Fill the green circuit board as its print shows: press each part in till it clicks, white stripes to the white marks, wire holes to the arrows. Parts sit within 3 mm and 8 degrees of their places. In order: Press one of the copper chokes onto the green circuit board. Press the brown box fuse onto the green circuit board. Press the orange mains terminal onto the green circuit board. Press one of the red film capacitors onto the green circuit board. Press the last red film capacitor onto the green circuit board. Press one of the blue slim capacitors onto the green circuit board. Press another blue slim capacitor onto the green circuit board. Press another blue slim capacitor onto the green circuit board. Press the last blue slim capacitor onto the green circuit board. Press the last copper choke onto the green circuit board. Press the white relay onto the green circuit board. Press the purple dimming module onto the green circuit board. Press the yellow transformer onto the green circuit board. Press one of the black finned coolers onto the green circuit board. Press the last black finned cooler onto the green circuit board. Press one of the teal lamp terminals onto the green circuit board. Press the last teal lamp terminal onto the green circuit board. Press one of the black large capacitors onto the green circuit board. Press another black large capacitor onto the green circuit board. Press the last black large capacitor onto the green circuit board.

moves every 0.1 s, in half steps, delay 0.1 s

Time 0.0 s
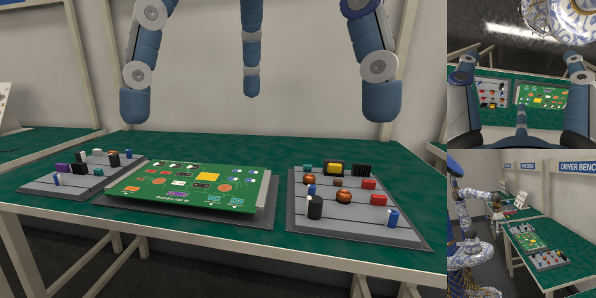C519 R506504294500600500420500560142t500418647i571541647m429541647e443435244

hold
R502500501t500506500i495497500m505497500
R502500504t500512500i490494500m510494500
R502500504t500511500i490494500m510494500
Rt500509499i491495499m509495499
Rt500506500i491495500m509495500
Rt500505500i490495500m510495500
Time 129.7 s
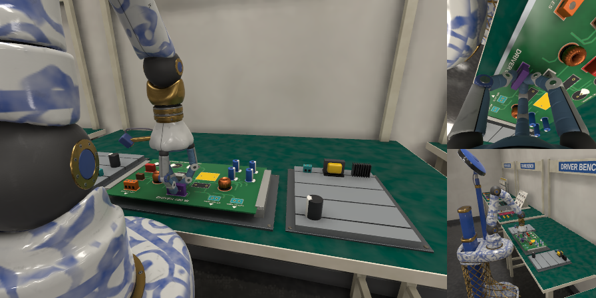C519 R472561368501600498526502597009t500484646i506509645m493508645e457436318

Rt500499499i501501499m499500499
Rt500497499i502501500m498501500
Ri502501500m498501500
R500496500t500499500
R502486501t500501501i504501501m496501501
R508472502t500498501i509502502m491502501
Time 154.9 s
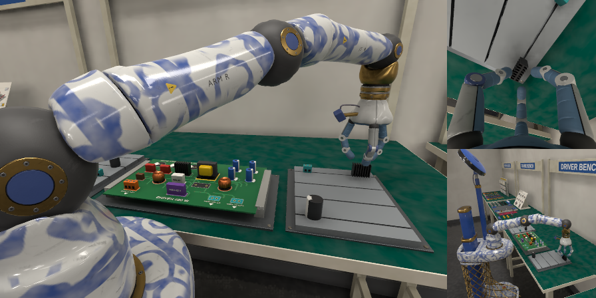C519 R589557391500600500527500596038t500473646i523513647m477514646e520495349

hold
R500504500
R499514502
R499520502
R500520500
R500516500t500504500i496498500m504497500
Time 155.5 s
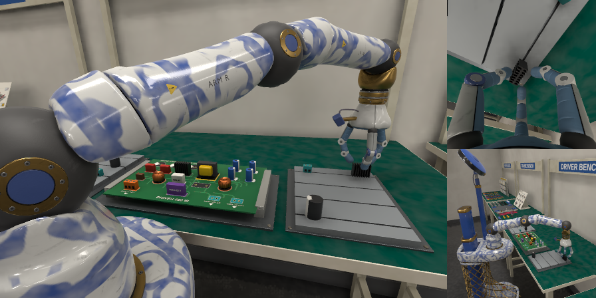C519 R589560391500600500527501596038t500473646i523513647m477514646e520495349

R500510500
Ri495498500
Rt500504500i495497500m504498500
R500500500t500504500i496497500m504498500
Rt500504500i496497500m504498500
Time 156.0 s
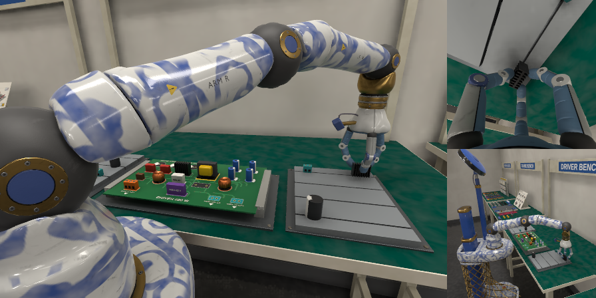C519 R589562391500600500527501596027t500478646i518511647m481511647e519495350

Rt500499500i499499500m504497500
Rm505497500
Rm505497500
Rt500502500i498498499m502499499
Rt500516493i481489489m516490489
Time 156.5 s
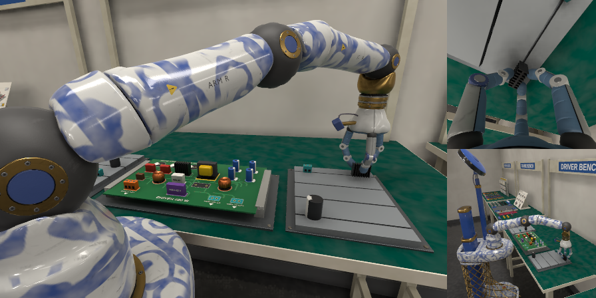C519 R589562391500600500527500596023t500477647i516510647m486509647e519495350

Rt500528485i467481475m530482475
Rt500535476i463478464m536477463
Rt500535476i473479472m528478471
Rt500534477i471479469m530478468
Rt500533479m530478469
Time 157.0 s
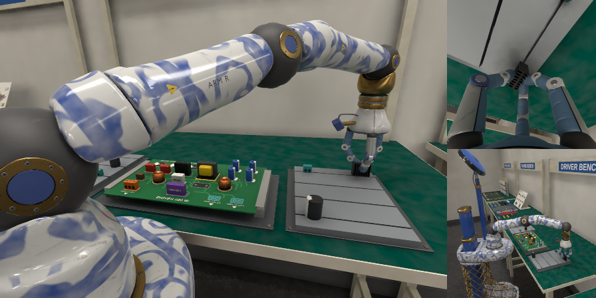C519 R589562391500600499527501596010t500480645i505508642m495508643e519495350

hold
hold
R500486500
R497470498
R483454497
R463442496
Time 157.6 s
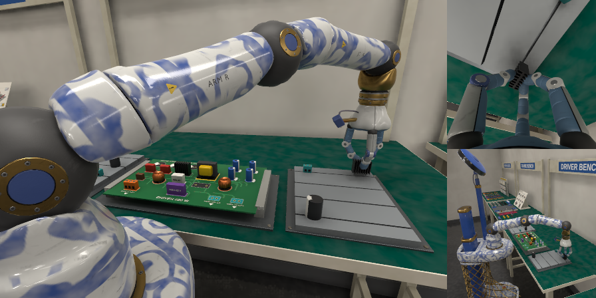C519 R589559391500600500527500596010t500480645i505508642m495508643e519494349

R430434493
R399438486
R379452484e393380488
R375470484e396402483
R373486483
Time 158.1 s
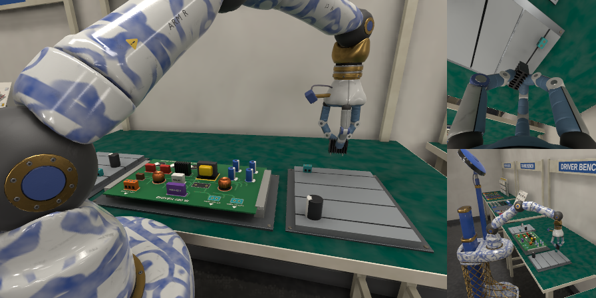C519 R567544388500600500527499596010t500480645i505508642m495508643e498464348

R373496483
R373498483
R373498483
R373498483
R374500485
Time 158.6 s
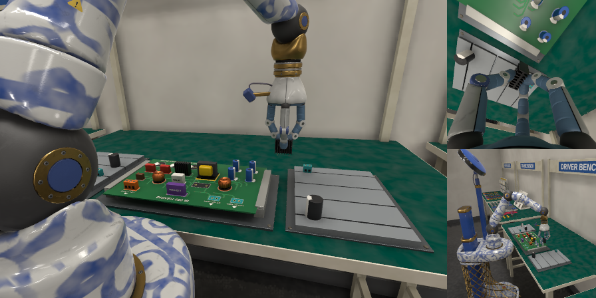C519 R532542384501600501527499596010t500480645i505508642m495508643e475445337

R374506485
R375514484
R379526484
R390536486
R419540491
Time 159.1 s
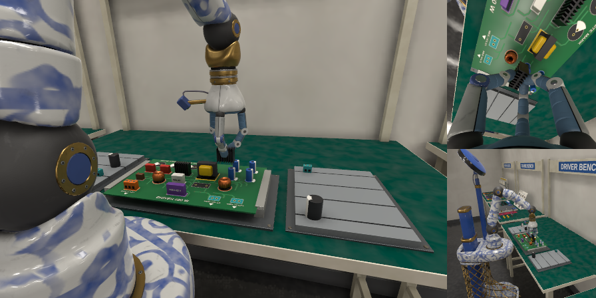C519 R498545379501600500527500596010t500480645i505508642m495508643e462437322

R452538495
R479532497
R494522499
R500512500
hold
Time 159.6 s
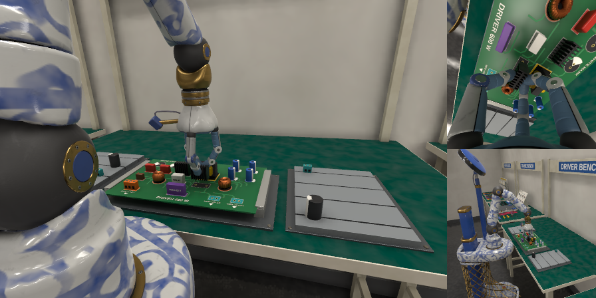C519 R485555377500600500527500596010t500480645i505508642m495508643e459438323

R500502500
hold
hold
hold
R500502500
R502504501
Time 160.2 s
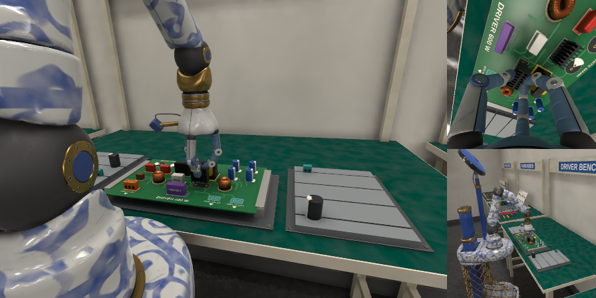C519 R485556377500600500527500596010t500480645i505508642m495508643e460438324

R502506501
R500508500
R500508500
R500506500
hold
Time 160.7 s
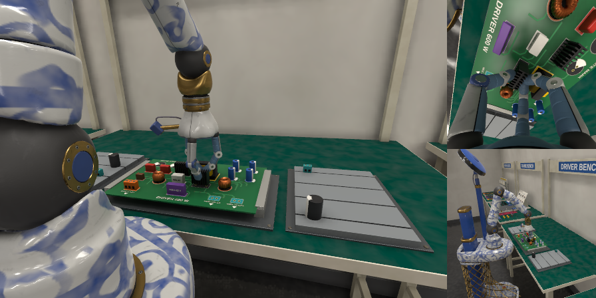C519 R485557378500600500527500596010t500480645i505508642m495508643e460438325

hold
hold
R500506500
R500514500
R500516500
